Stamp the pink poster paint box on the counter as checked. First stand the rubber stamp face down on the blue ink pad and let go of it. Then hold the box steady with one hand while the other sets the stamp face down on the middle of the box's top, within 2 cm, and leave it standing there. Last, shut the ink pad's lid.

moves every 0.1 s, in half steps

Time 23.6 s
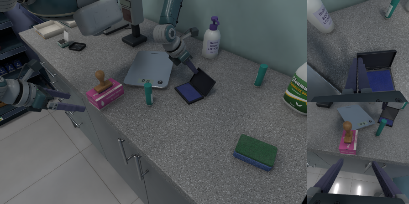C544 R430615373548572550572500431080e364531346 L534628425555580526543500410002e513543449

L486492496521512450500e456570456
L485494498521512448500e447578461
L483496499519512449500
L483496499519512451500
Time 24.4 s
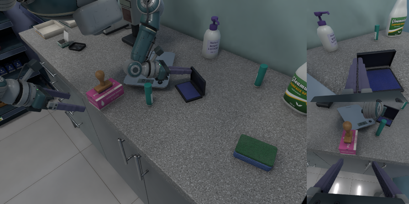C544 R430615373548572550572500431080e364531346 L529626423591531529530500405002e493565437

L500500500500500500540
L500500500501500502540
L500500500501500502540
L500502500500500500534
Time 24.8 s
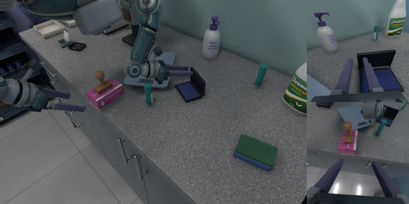C544 R430615373548572550572500431080e364531346 L529626423591530529530500405028e493566437

hold
hold
hold
L500500500501500502500
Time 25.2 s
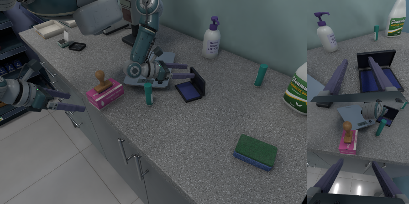C544 R430615373548572550572500431080e364531346 L529627423591530529530500405057e493566437

L501500502507504509500
L501498502514510519500
L502498501522516533500
L502498499528520542500
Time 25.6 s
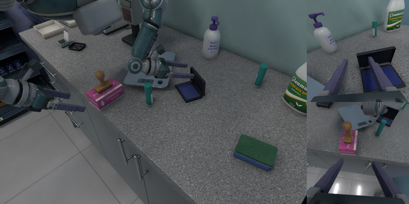C544 R430615373548572550572500431080e364531346 L529626424588539526524511403057e498561438

L502498499532522547500
L502498499533526549500
L506496500528528548500
L508496500524530549500
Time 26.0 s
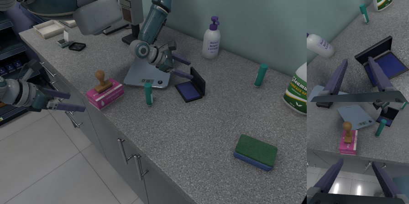C544 R430615373548572550572500431080e364531346 L529626424578558523503533406057e507550442

L510496497520530548500e541456551
L511496495517530551500
L514500482507524554500
L513502465496514553500
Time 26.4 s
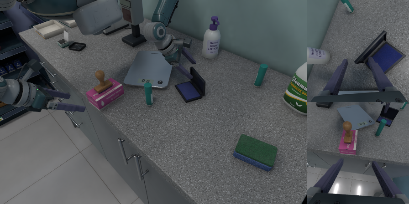C544 R430615373548572550572500430080e364531346 L532625422555582517468539414057e514541452

L511502459490506546500
L509502466489502536500
L505502482493502521500
hold
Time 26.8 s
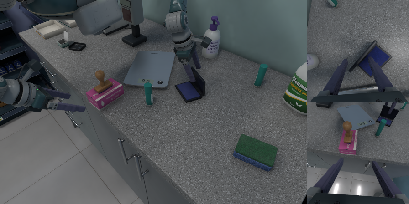C544 R430615373548572550572500431080e364531346 L534626416533594511458525413057e516540456

L499500498498500501500
hold
hold
L489504497501500502500
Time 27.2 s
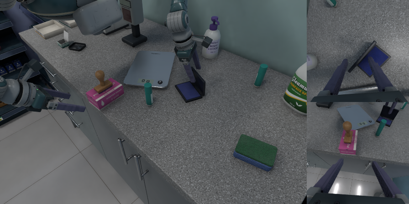C544 R430615373548572550572500431080e364531346 L534626416532594510458524412057e516540456

L476508494499500504500
L461516488498500507500
L456522485498500507500
L454530486
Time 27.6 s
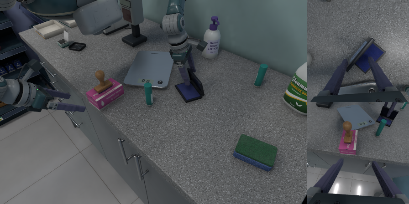C544 R430615373548572550572500431080e364531346 L528628414529595509457522412057e515541455

L459534489499500502500
L468532490
L474526491
L479518493
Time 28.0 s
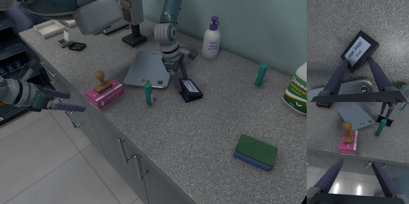C544 R430615373548572550572500431080e364531346 L520634411528596509457521412057e513546451

L479512493
L484510496
L489512497
L496516499
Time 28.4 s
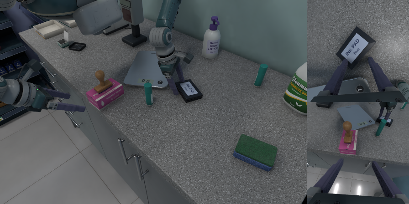C544 R430615373548572550572500431080e364531346 L517637411528596509457521412057e512548450

L498518499
L500516500
L500516500
hold
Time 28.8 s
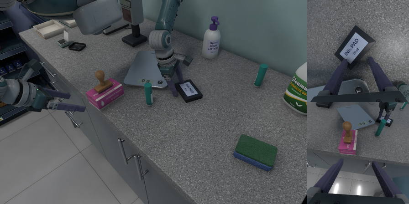C544 R430615373548572550572500431080e365531346 L517638410528595509457521412058e511549448

hold
L501508502
L499498502496502501522
L499478502
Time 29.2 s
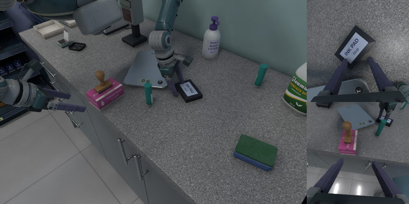C544 R430616373548572550572500431080e365531346 L517638410529595510457522412057e511549449

L497456503
L494432508
L486420516e518444520
L481412522e517438522
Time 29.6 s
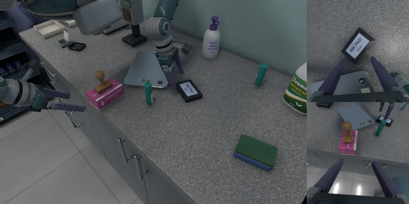C544 R430615373548572550572500431080e364531346 L515627412528596508456520412075e514541452

L481412522
L485430519
L489452513
L494478508
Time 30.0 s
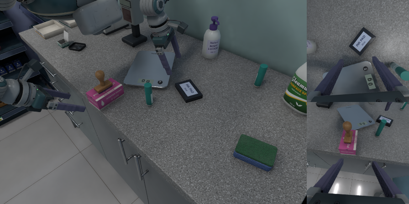C544 R430615373548572550572500431080e364531346 L512613416528596508456520412080e517532457

hold
L500498500
hold
hold
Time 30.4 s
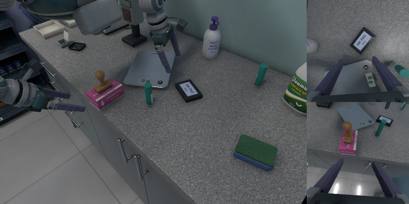C544 R430615373548572550572500431080e364531346 L512611416528596508457521412080e517531457

hold
hold
hold
hold
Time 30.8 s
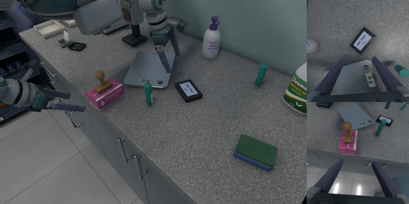C544 R430615373548572550572500431080e364531346 L512611416528596508457521412080e517531457

done
